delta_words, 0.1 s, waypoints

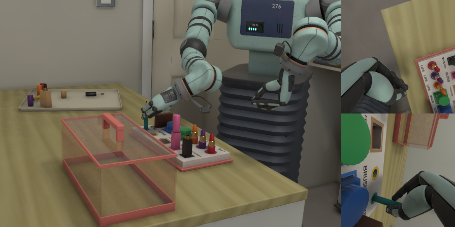R -56 327 1133, -55 65 52, -71 -4 -71, 5, tips 13 26 105, 13 50 106, 5 37 58. L 222 241 993, -75 47 47, -41 -88 24, 0, tips 10 -34 103, 18 -38 104, 3 -42 105. Base. Camera 1195, 1 27 96, 100 -4 0

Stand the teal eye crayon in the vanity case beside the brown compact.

R right 3 up 7 near 3 tipaway 0 open 7t500495500i499507500m500500501 L right 0t501498499i500498500m500501499 B500500500
